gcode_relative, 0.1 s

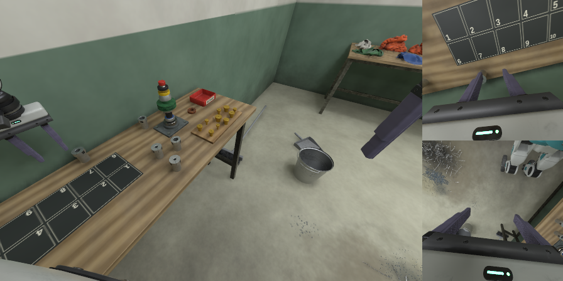R 399 -299 326, 0 0 -100, 0 100 0, 128. L 388 625 135, 5 8 -100, -87 50 0, 58. Base. Camera 150 17 537, 70 15 -70, 21 -98 0

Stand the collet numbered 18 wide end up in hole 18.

T2 G91 G1 X18.5 Y1.9 Z-0.3
